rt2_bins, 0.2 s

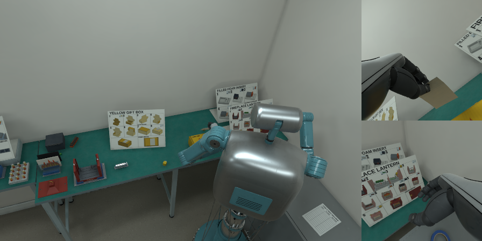R 571 -121 344, 1 59 -80, 95 -26 -18, 43, tips 15 18 125, 21 76 125, 4 76 126. L 440 340 221, 60 48 -64, -50 -40 -77, 0, tips 15 -38 124, 21 -48 125, 4 -51 123. Base. Camera -884 165 1472, 70 22 -68, 35 -94 6

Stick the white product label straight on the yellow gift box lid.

0 128 128 128 128 128 128 139 128 128 128 128 128 128 128 128 128 127 129 112 128 128 128 255 128 128 128 128 128 128 128 128 128 128 128 128
